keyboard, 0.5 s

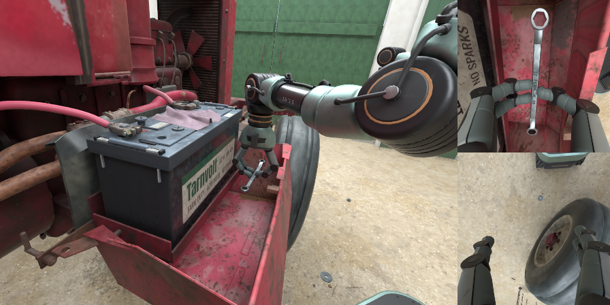R 595 217 918, 0 100 0, -92 0 -40, 126, tips 0 -75 146, 12 74 147, -12 74 147. L 86 308 560, 0 100 1, 93 0 -36, 4, tips 0 12 130, 12 -9 131, -12 -9 131. Camera 1010, 2 40 92, 100 -6 0

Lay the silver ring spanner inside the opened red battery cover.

L> f72 x4
